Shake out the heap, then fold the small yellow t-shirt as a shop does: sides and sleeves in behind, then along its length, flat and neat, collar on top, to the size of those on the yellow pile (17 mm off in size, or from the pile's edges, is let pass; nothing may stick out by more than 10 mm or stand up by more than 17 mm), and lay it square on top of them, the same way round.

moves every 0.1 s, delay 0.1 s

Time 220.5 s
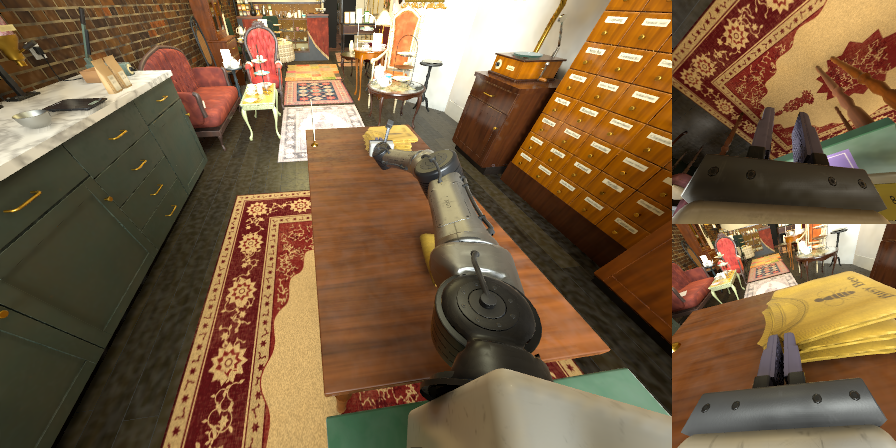C545 R545613491503514599600500497010e563579370 L435600208500600500561500579025e425558127 E426545

R496500496500510499540
R498500498500510500532
R499500499500510500500
R501500500500510500500
R501501501500509500500
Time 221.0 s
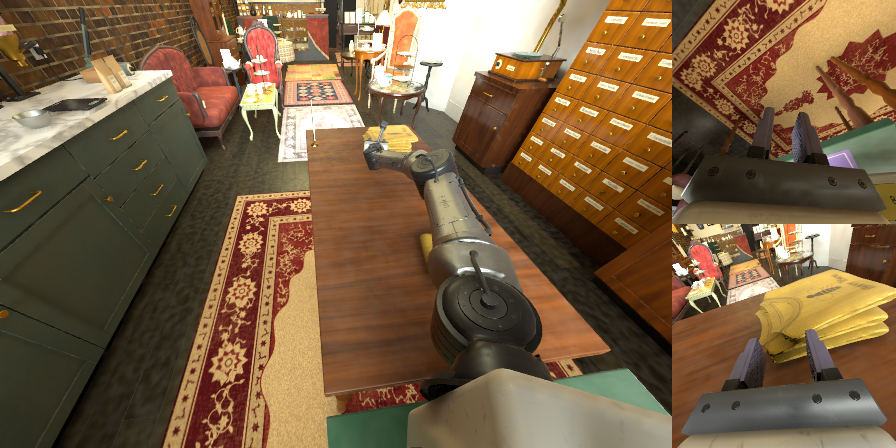C545 R544613489521514597598500478059e558580371 L434600208500600500561500579025e425558127 E426545

R501501505500508500500
R501501508500506500500
R501500511
R501499511
R500499507
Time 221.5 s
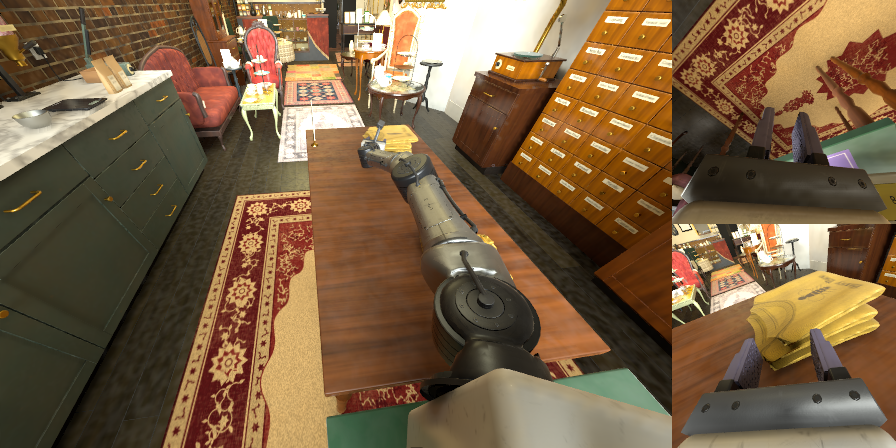C545 R544614492531514594595500469060e548584372 L434600208500600500561500579025e425558127 E426545

hold
hold
hold
hold
hold
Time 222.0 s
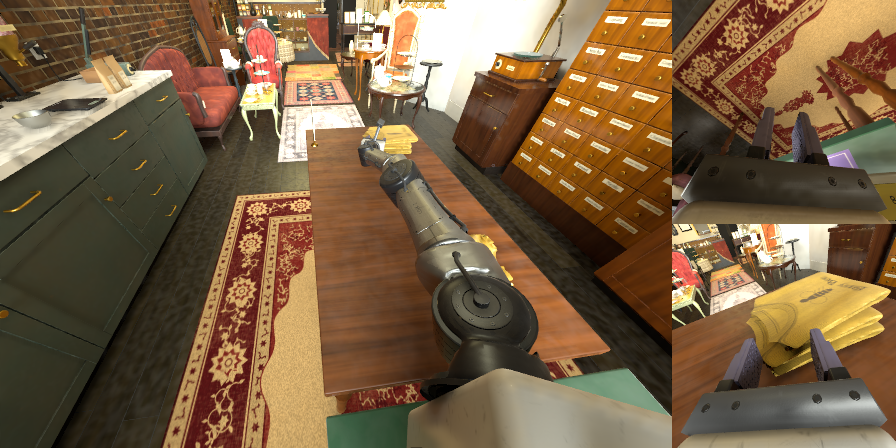C545 R544613494531514594595500469060e543587372 L435600208500600500561500579025e425559127 E426545

R503500501
R506500501
R507500501
R507500501
R506500501
R506500501
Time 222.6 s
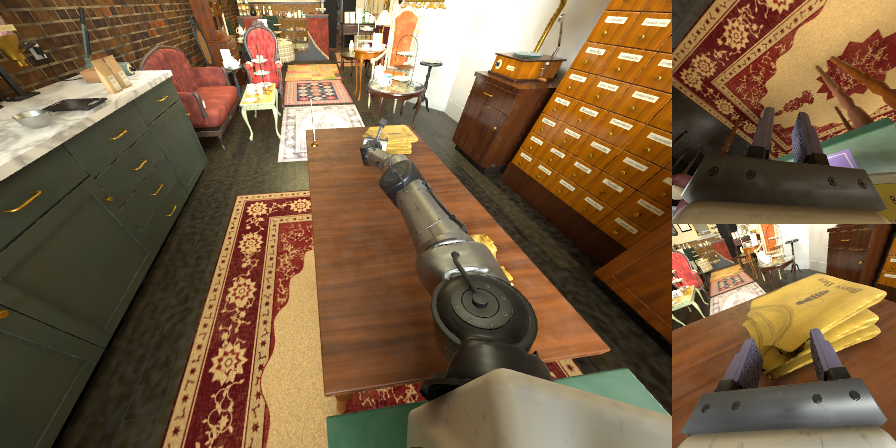C545 R547614494531514594595500469060e543588372 L435600208500600500561500579025e425558127 E426545

R507500501
R507500500
R506500499
R506500499
R506500498
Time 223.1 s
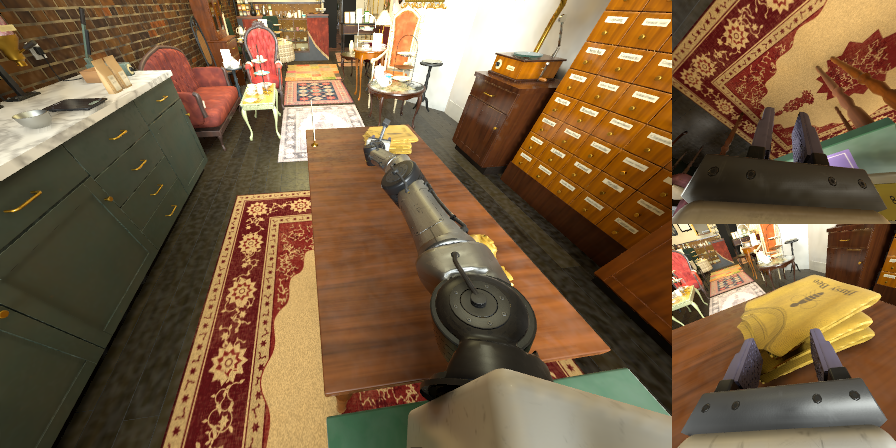C545 R551613494531514594595500469060e546587372 L434600208500600500561500579025e425559127 E426545

R506500497
R507500497
R506500498
R505500498
R505500498
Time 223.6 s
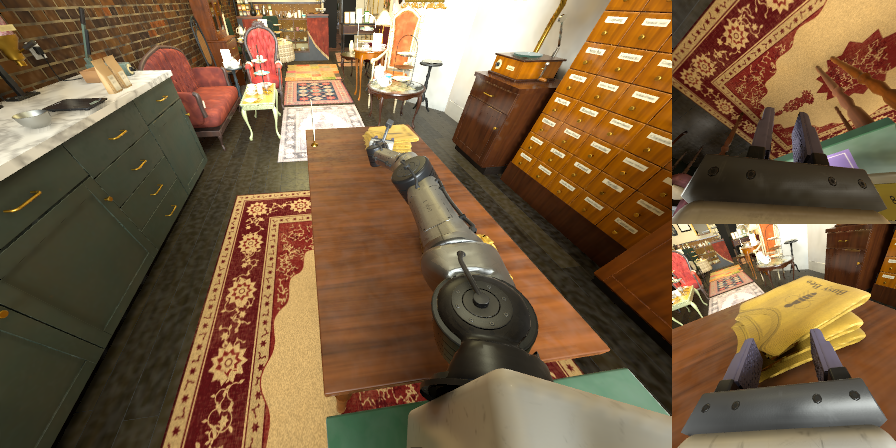C545 R553613493531514594595500469060e552584372 L435600208500600500561500579025e425558127 E426545

R506500498
R506500498
hold
hold
hold
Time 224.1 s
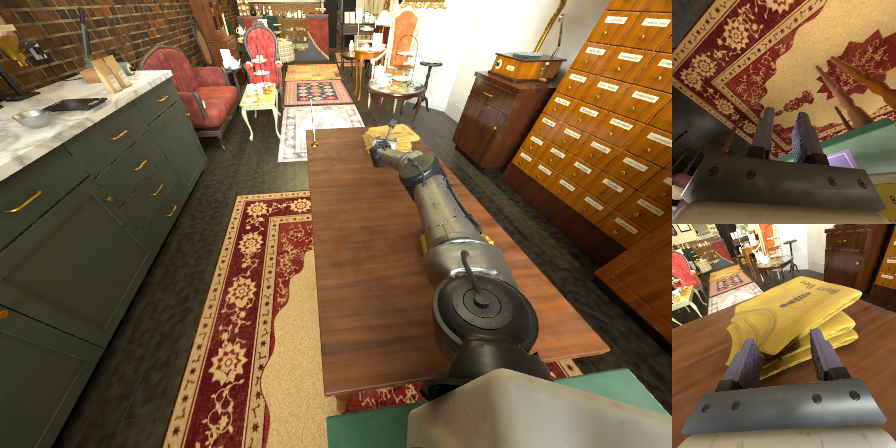C545 R556613492531514594595500468060e555583372 L435600208500600500561500579025e425558127 E426545

hold
hold
R500499495500500502500
R499496489501500504500
R498493483501500508500
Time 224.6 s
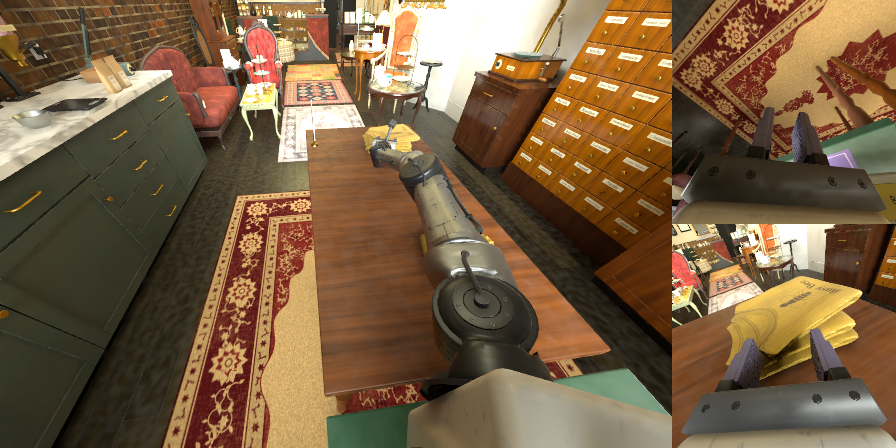C545 R555613491531515594595502469060e560581371 L434599208500600500561500579025e425558127 E426545

R497492482502500510500
R498493486503500513500
R499495493503499515500
R500496497503499517500
R500496498504499518500
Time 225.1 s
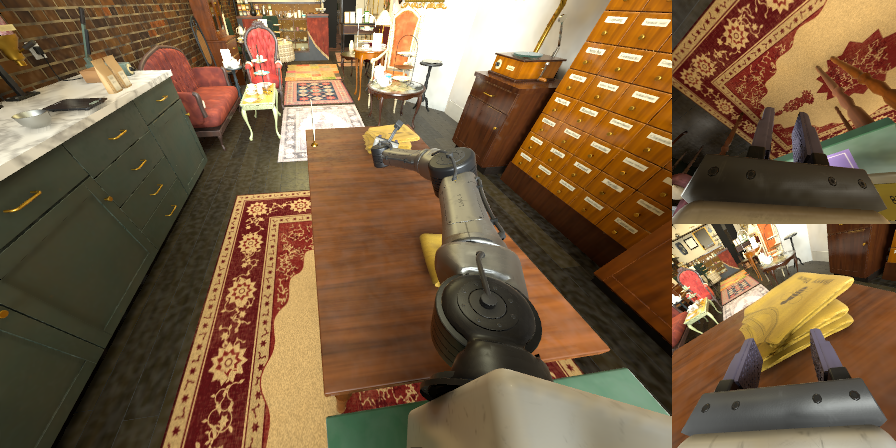C545 R555610484527517595592524470060e572577368 L434600208500600500561500579025e425559127 E426545

R500496498504500518500
R501496498504500518500
R500497499504499519500
R500498500504499519500
R500499500503500518500
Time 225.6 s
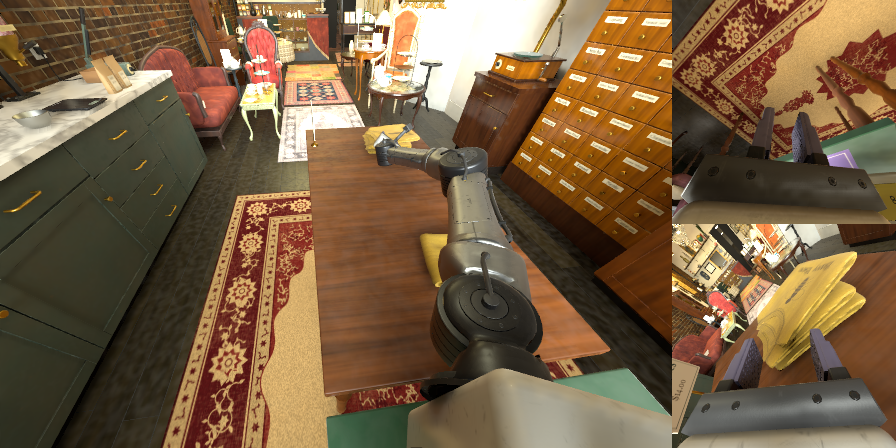C545 R555608483520517596580554473060e576576367 L434600208500600500561500579025e425559127 E426545

R499499499503500518500
R499499499504499519500
R499500500504499519500
R500501501504499518500
R500502501504500518500e503506499 Le500500499
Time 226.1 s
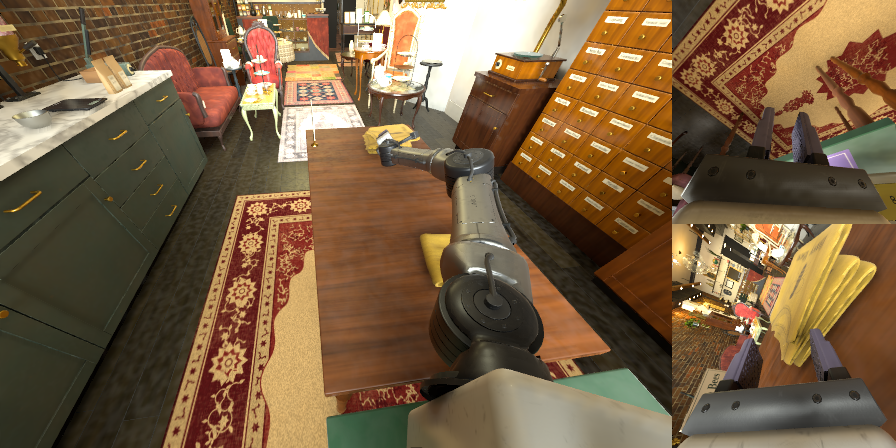C545 R554608483514517598557579478060e578576366 L435600208500600500561500579025e425558127 E426545

R500503501504500518500
R499504501503499519500
R499505502503499518500
R499506502504500518500
R498506503504500517500
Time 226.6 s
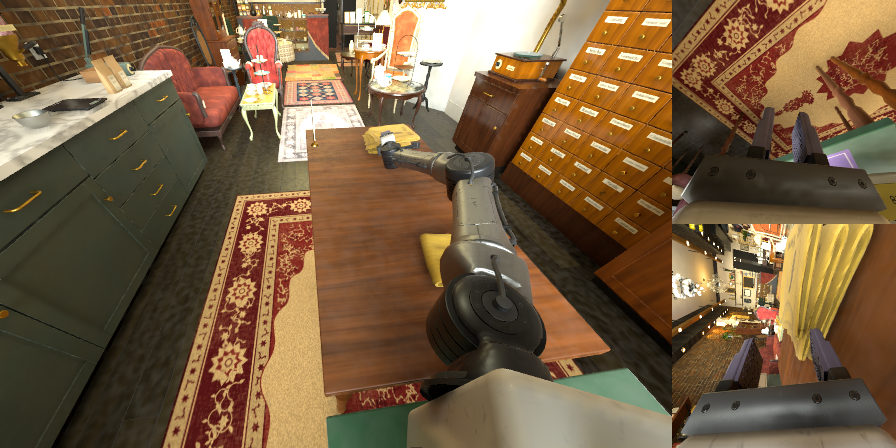C545 R554610484508514599529594485060e578579366 L435600208500600500561500579025e425558127 E426545

R499506502503500517500
R500506502503499514500
R500505502502499512500
R500504502502500509500
R499503501501500506500
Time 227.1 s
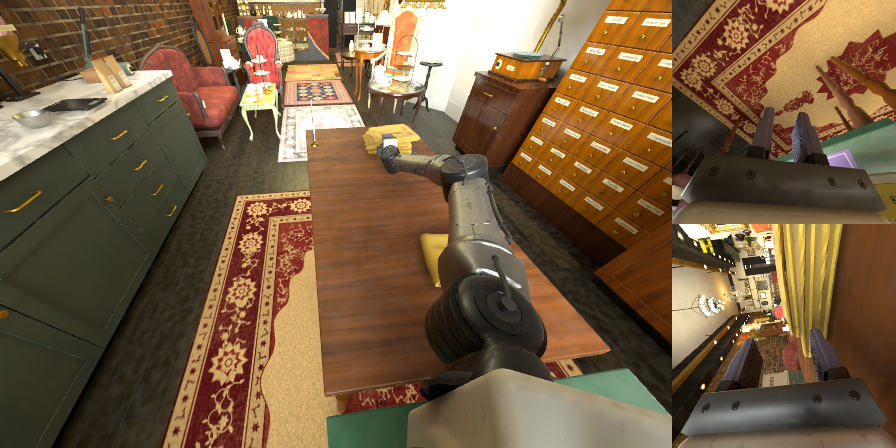C545 R554613485504510599504599490060e576580367 L435599208500600500561500579025e425558127 E426545

R499502501501500503500
hold
hold
hold
R501500501
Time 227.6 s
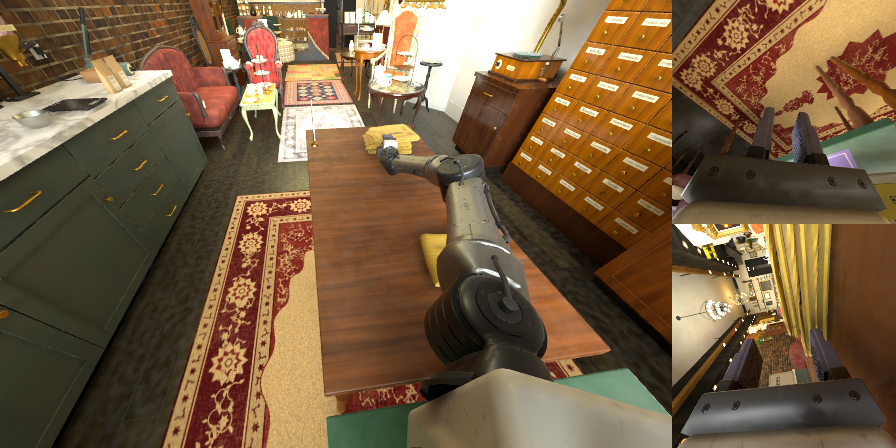C545 R553613486504509600500600491060e575580367 L435599208500600500561500579025e425558127 E426545

R501500502
R501500505
R500500507
R500500508
R501500507
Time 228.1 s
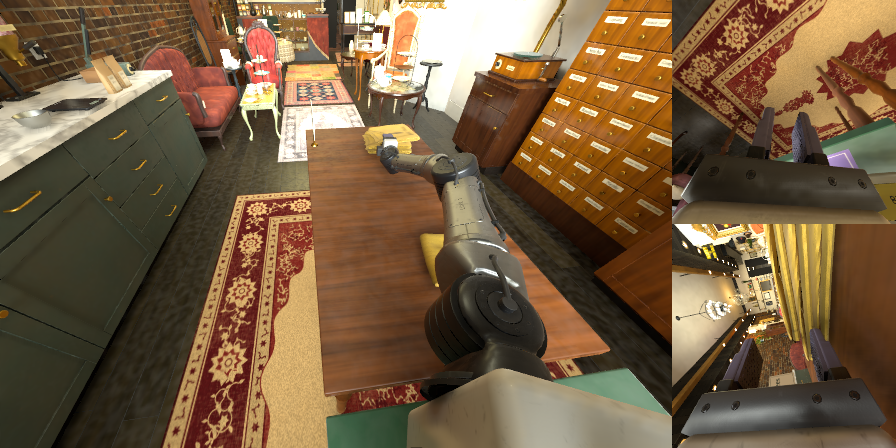C545 R554613488504509600500600491060e571580368 L434599208500600500561500579025e425558127 E426545

R501500507
R501501507
R501500507
R501500507
R501500507
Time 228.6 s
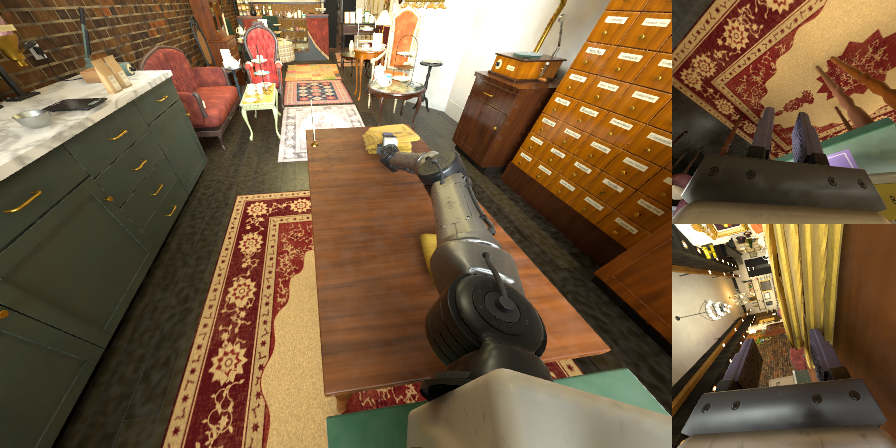C545 R555613492504509600500600491060e564580370 L434599208500600500561500579025e425558127 E426545

R501501507
R500500506
R500500504
hold
hold
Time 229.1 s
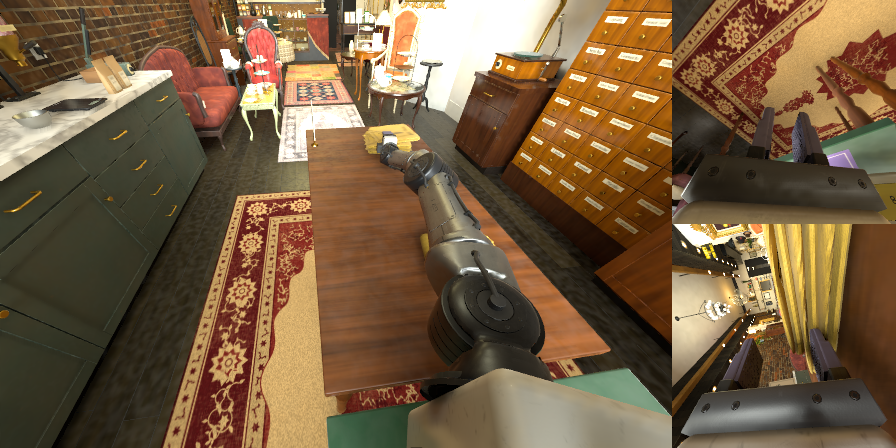C545 R555613494504509600500600491060e558582371 L434599208500600500561500579025e425558127 E426545

R501500500500501500500
hold
hold
R500500501
R500500502
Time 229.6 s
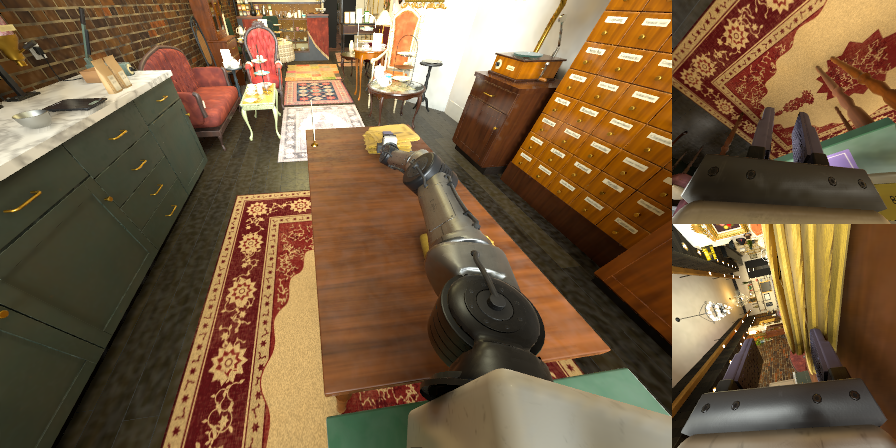C545 R555614494505509599500600491060e557582371 L435599208500600500561500579025e425558127 E426545

R500500502
R499500502
hold
R500500501
hold
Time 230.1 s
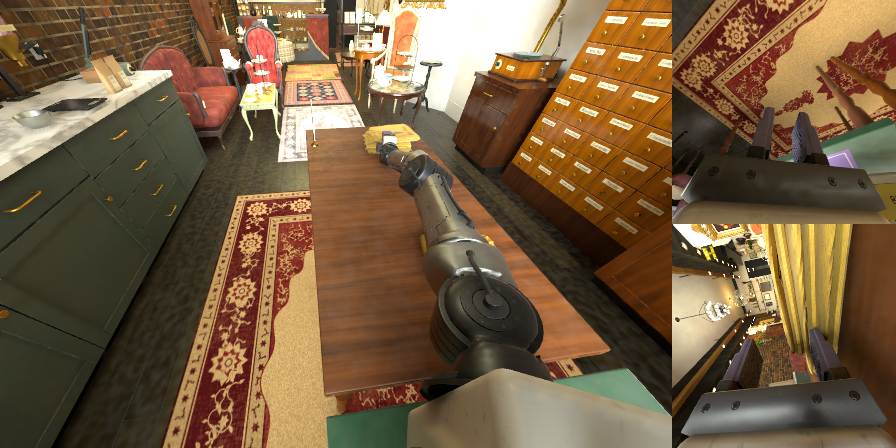C545 R555614495505509599500600491060e555583372 L434599208500600500561500579025e425558127 E426545

hold
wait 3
R501499500
hold
hold
hold
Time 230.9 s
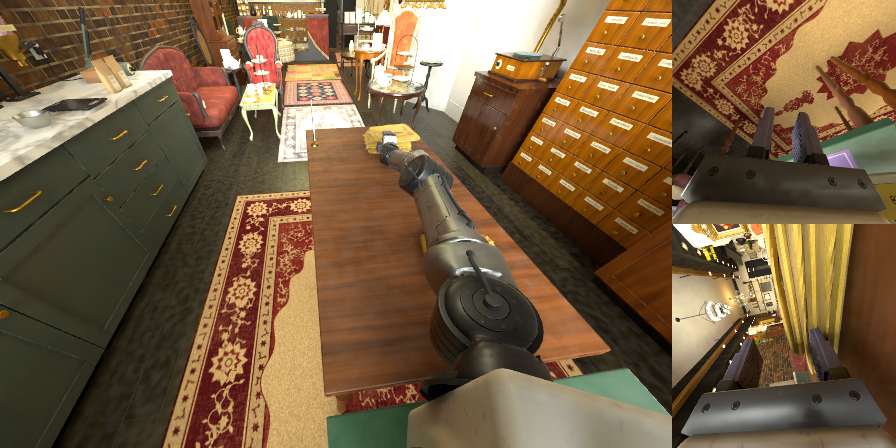C545 R555613495505509599500600491060e555583372 L435600208500600500561500579025e425558127 E426545

R500500500500500500460
R500500500500500500460
R500500500500500500460
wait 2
R500500500500500500460
R500500501500500500460
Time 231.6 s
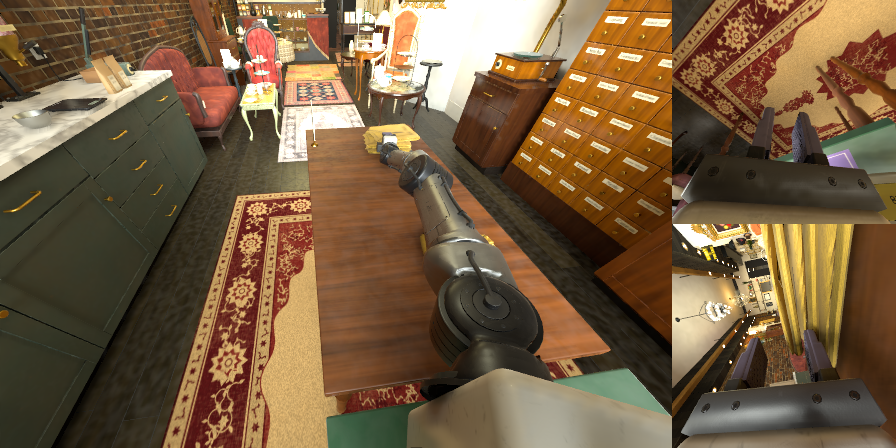C545 R555613495505509599500600491038e555583372 L434599208500600500561500579025e425558127 E426545

R500500501500500500466
hold
hold
hold
hold
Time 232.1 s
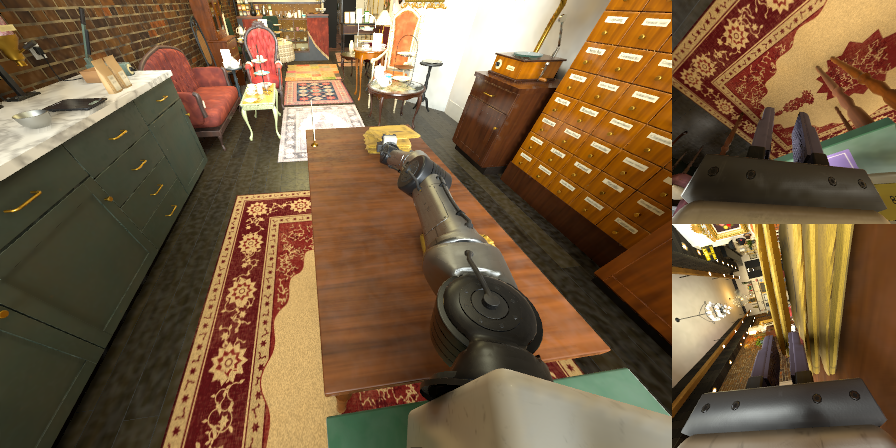C545 R555613495505509599500600491014e554584372 L434599208500600500561500579025e425558127 E426545

hold
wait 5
R499500499
R499500498500501500500
R499500496500502500500
R499499496500502500500
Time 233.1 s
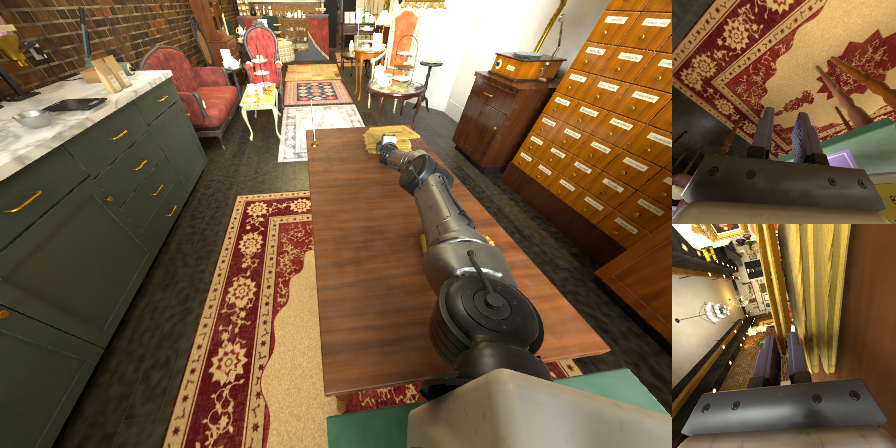C545 R555614495506509599499600491013e555583372 L434599208500600500561500579025e425558127 E426545

R498500495500503500500
R498500494500504500500
R497500493500504500500
R497500494500504500500
R496500494500504500500
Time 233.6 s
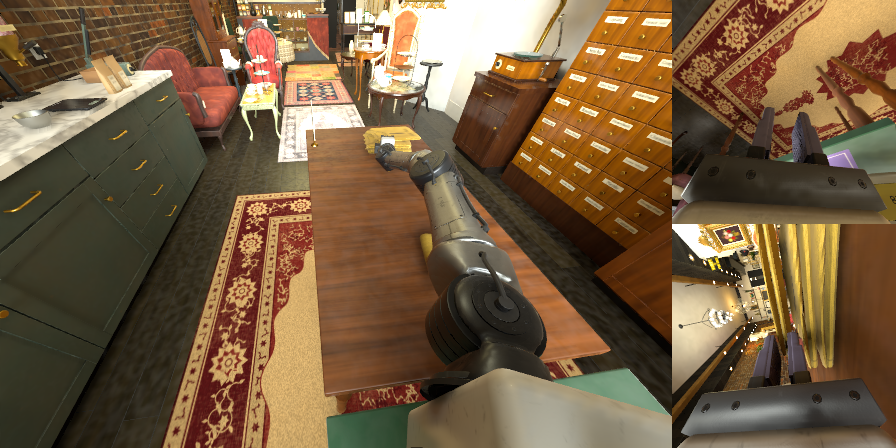C545 R553613491512509599499600491013e562580371 L435600208500600500561500579025e425558127 E426545

R496500494500504500500
R496500495500504500500
R496500495500504500500
R495500495500504500500
R495500495500504500500
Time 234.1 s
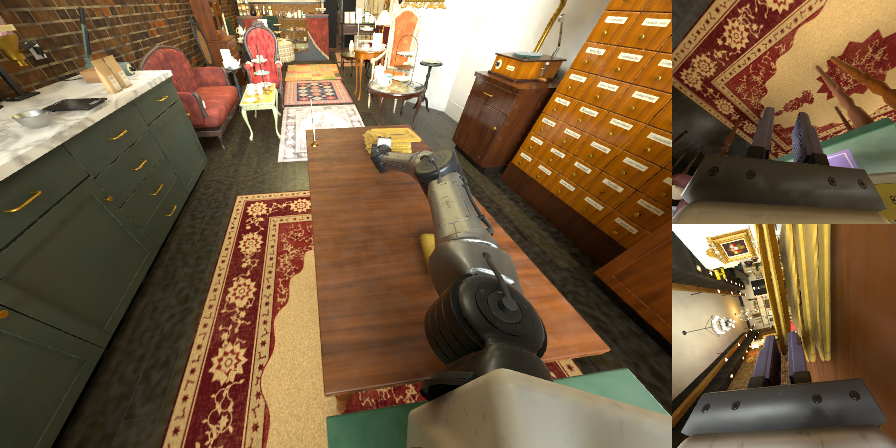C545 R551613489519509598499600491013e564580370 L434599208500600500561500579025e425558127 E426545

R495500496500503500500
R495500496499503500500
R494500496500504500500
R494500496500504501500
R493500496500504501500
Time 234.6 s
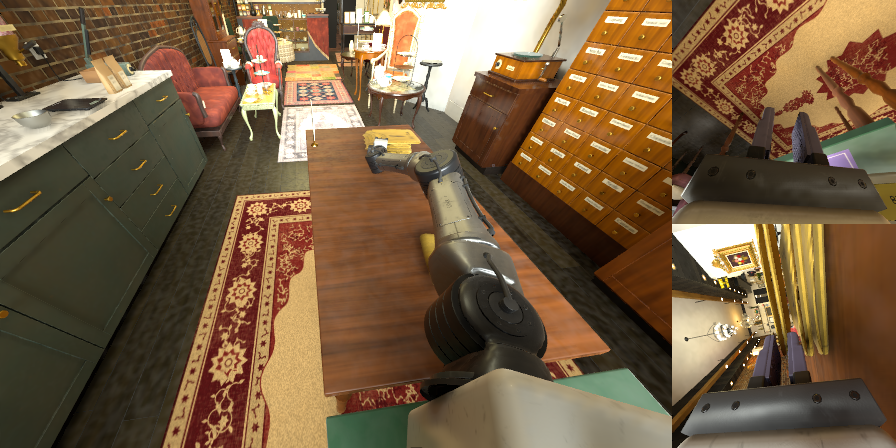C545 R548613486526509596498600491013e563579371 L435600208500600500561500579025e425558127 E426545

R494500496500504500500
R494500497499503500500
R496500498500503500500
R497500498
R497500499500501500500
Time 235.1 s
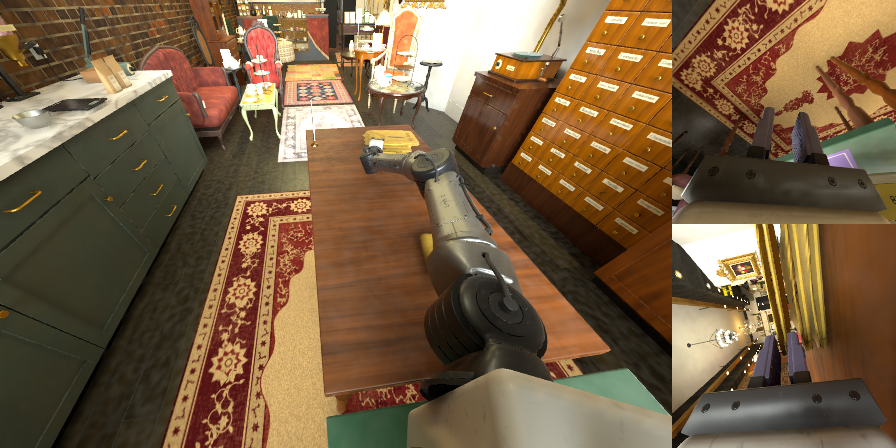C545 R546613485531509595497600492013e560579371 L434599208500600500561500579025e425558127 E426545

hold
R499500500
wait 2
R500500500500500500540
R500500500500500500540
R500500500500500500540
R500500500500500500540
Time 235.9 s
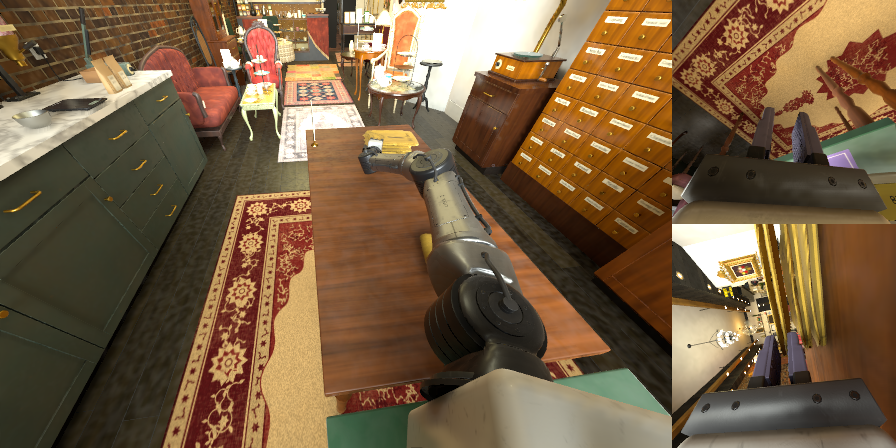C545 R545613485531509595498600492015e560579371 L434599208500600500561500579025e425558127 E426545

R500500500500500500540
R500500500500500500538
hold
hold
hold
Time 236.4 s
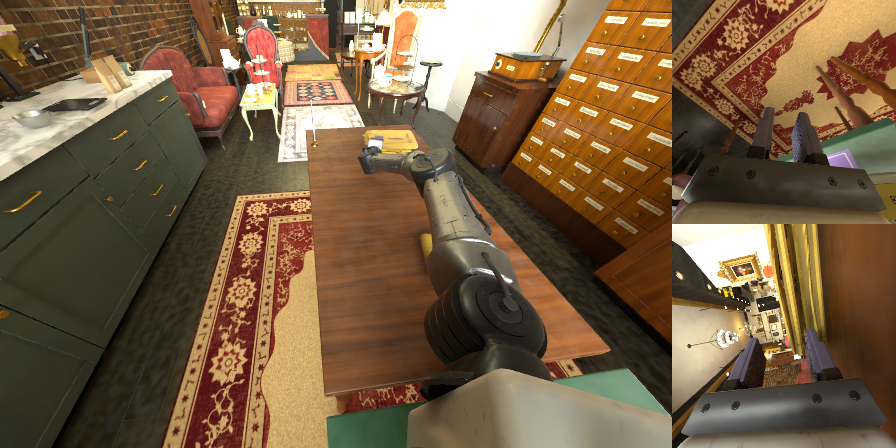C545 R545613485531509595498600492053e560579371 L434599208500600500561500579025e425558127 E426545

hold
hold
hold
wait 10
R500500499
R501501495
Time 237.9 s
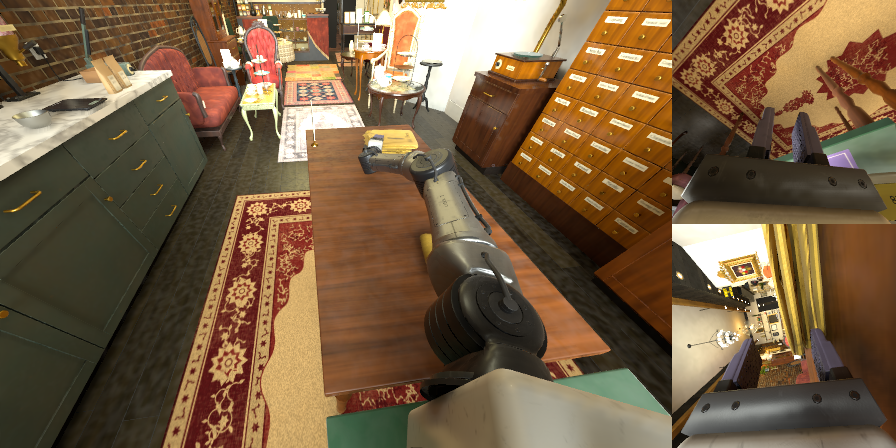C545 R545613485531509595498600492062e560579371 L434599208500600500561500579025e425558127 E426545

R502500490
R503500486500499500500
R504500485500497500500
R510500488500494500500
R516500493500492500500
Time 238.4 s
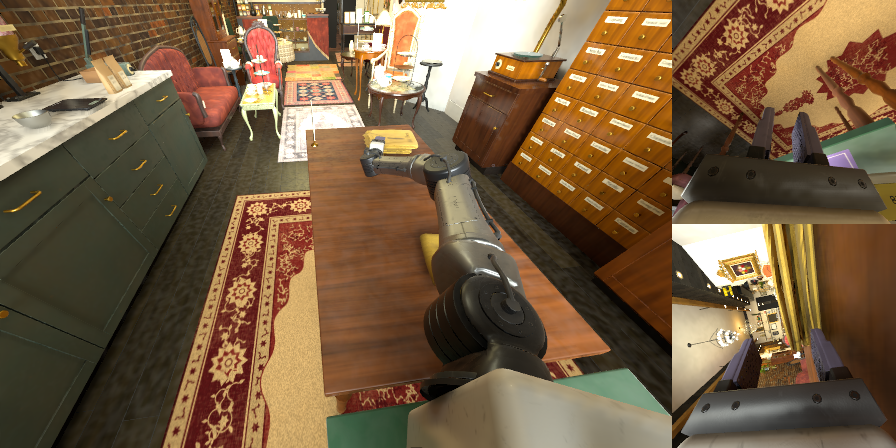C545 R546613479529509595498600491062e572580368 L434599208500600500561500579025e425558127 E426545

R523500498500491500500
R526500500500490500500
R526500501500490500500
R524500502500491501500
R523500504500491501500
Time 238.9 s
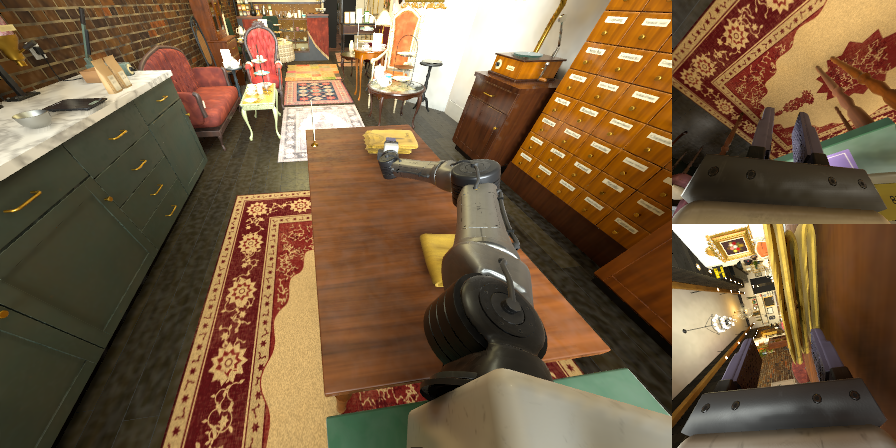C545 R558613478513509599499600491062e585582362 L435600208500600500561500579025e425558127 E426545

R522500505500492500500
R518500504500493500500
R513500502500495500500
R506500501
hold
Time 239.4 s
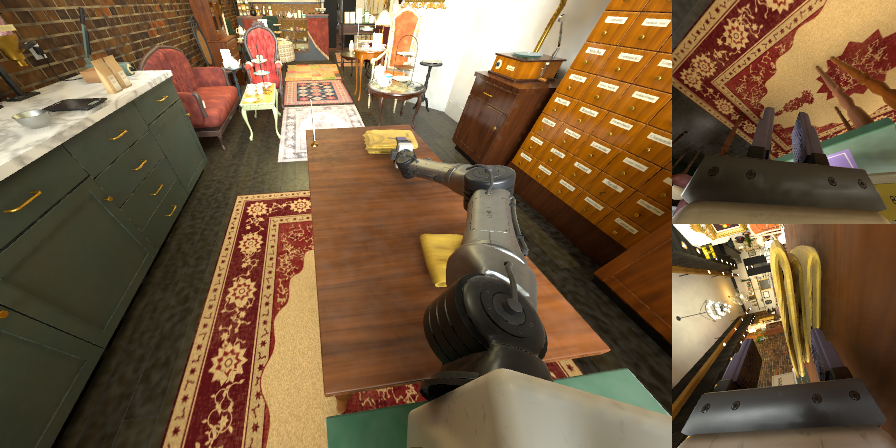C545 R567613480501509600500600491062e590583360 L435600208500600500561500579025e425558127 E426545

hold
hold
R500500502
R500500505
R500500508
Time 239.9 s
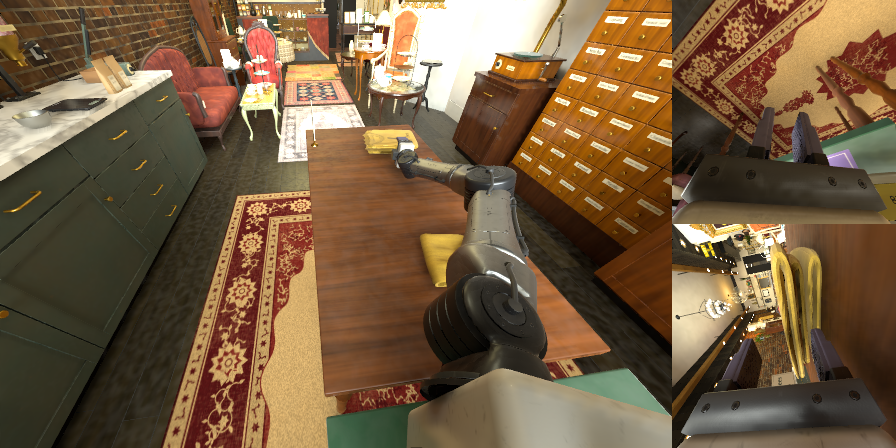C545 R567613480501509600500600491062e589583360 L435600208500600500561500579025e425558127 E426545

R500500510
R500500511
R500500511
R500501510
R499500510501500500500
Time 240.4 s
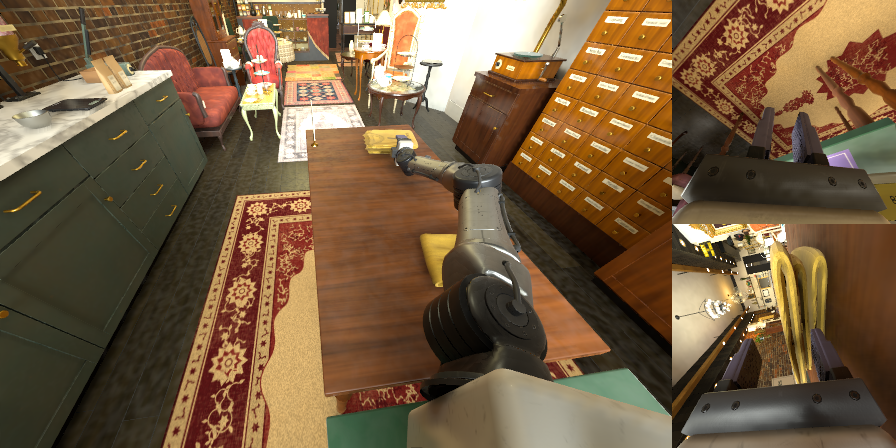C545 R567613486501509600500600491062e582584364 L435599208500600500561500579025e425558127 E426545

R500500509
R500499507
hold
hold
hold
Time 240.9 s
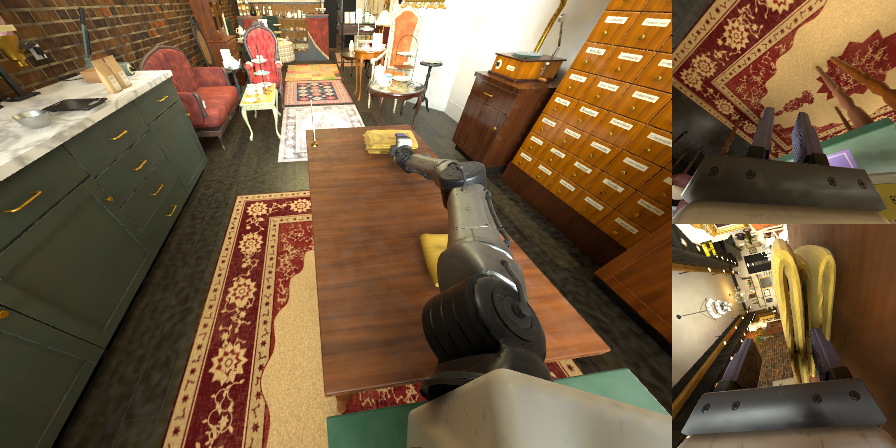C545 R567613489501508600500600492062e577584366 L434599208500600500561500579025e425558127 E426545

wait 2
R500500500500500500460
R500500500500500500460
R500500500500500500460
hold
R499500500500500500460
R500500500500500500460
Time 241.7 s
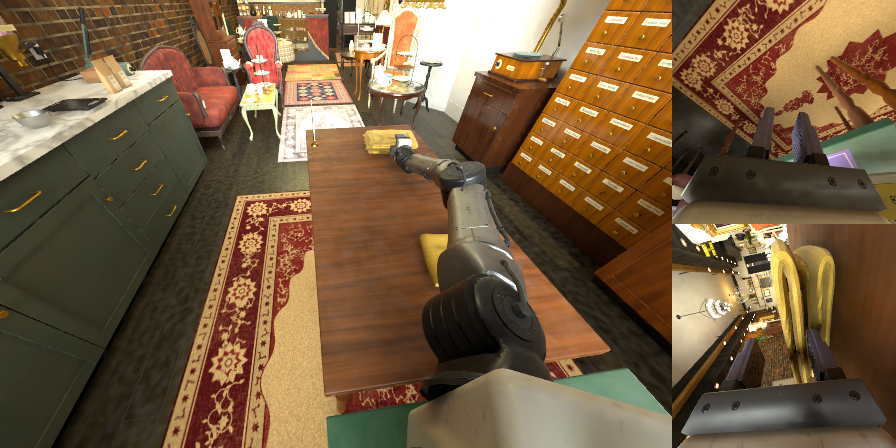C545 R567613489501508600500600492045e577584366 L434599208500600500561500579025e425558127 E426545

R500500500500500500460
hold
hold
hold
hold
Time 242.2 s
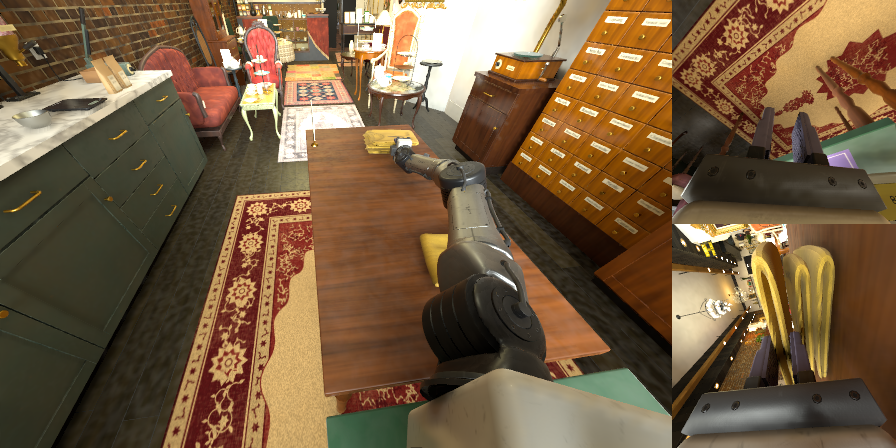C545 R567613489501508600500600492015e577584366 L434599208500600500561500579025e425558127 E426545

hold
hold
R500497500e499495501 L500498500
R500491500e499489501 L500492500e500492500
R500483500e499482500 L500484500e500484500
R500476500e501478500 L500476500e500477500
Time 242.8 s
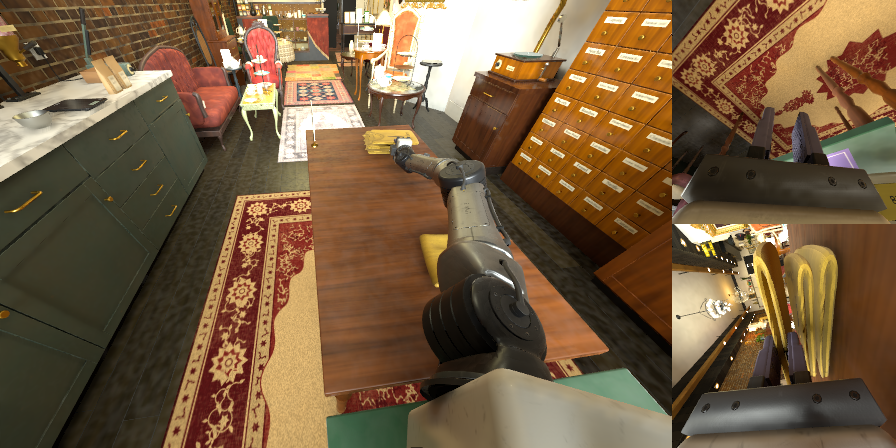C545 R567613489501509600500600491013e577582366 L435599208500600500561500579025e425557127 E426545

R500472500e502475499 L500472500e500473500
R500471500e502475499 L500471500e500473500
R500473500e502475499 L500474500e500475500
R500476500e501476500 L500476501e500477500
R500481500e500481500 L500482501e500481500
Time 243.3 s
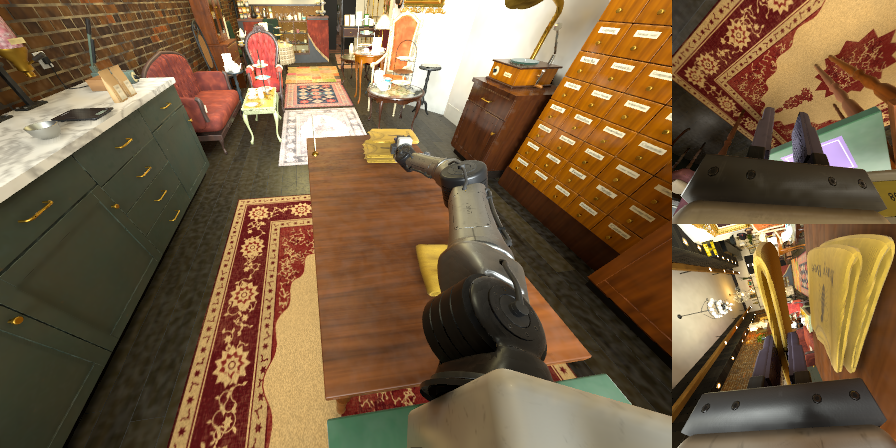C545 R567612489501509600500600491013e578582366 L435598208500600500561500579025e426557127 E426545

R499489500e497485501 L500489500e499486500
hold
hold
hold
hold
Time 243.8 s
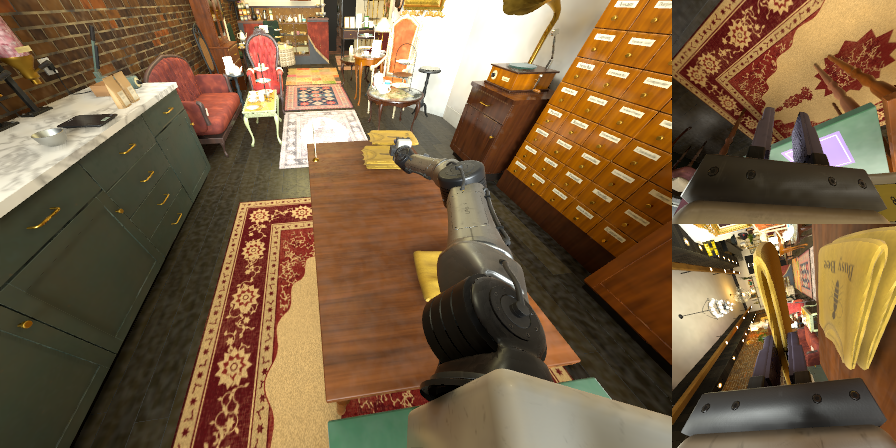C545 R567614489501509600500600491013e577584366 L435600208500600500561500579025e425559127 E426545

R501500499
R501500493501499500500
R502499484501498500500 L500500500
R505497475502497500500
R506495469503496500500
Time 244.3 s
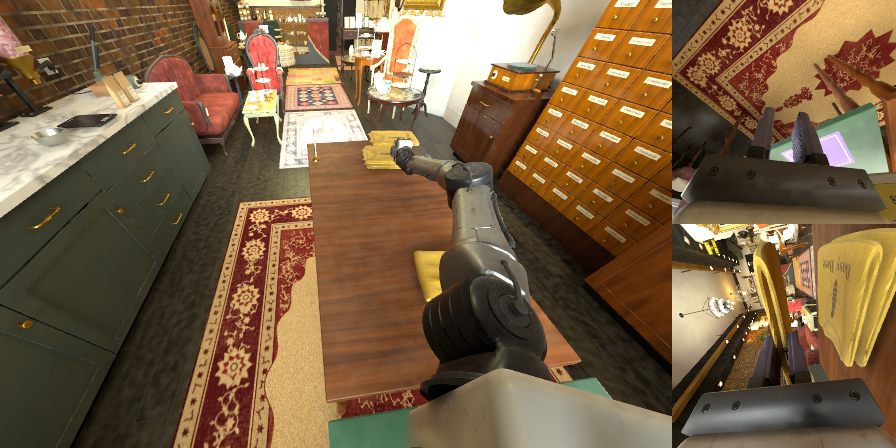C545 R568614486500508600500600492013e582584363 L434599208500600500561500579025e425559127 E426545

R505494466504495500500
R504494465504495500500
R504495465504496500500
R504495467503496500500
R504496472503496501500
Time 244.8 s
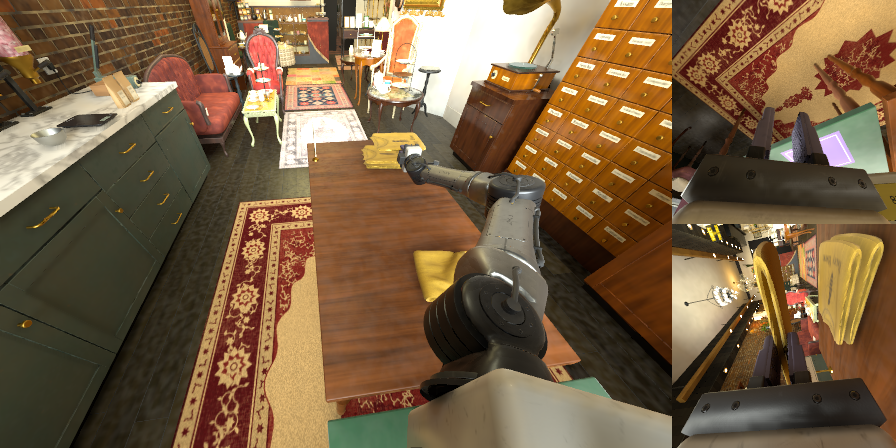C545 R570611467492502600501600498013e605584348 L435600208500600500561500579025e425559127 E426545

R503498479502497501500
R501499488
hold
hold
hold
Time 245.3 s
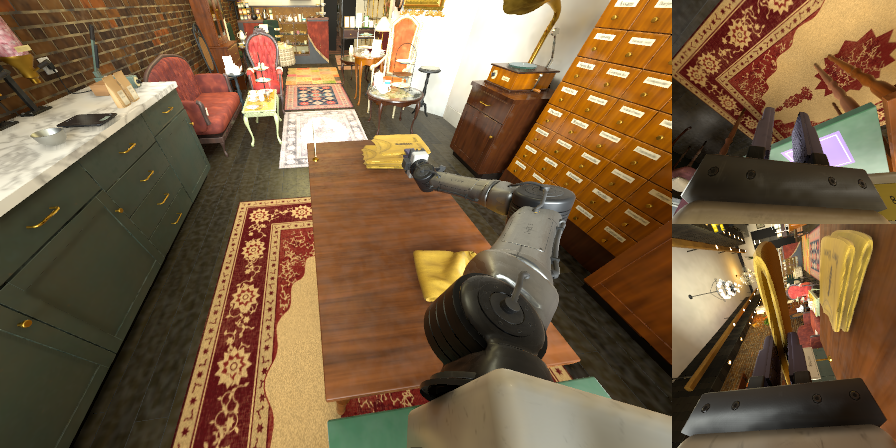C545 R571610460489500599500600500013e610585344 L435600208500600500561500579025e425559127 E426545

hold
R498500500500499500500
R496500501 B500500498
R494500501 B500500497
R493500501501499500500 B500500496
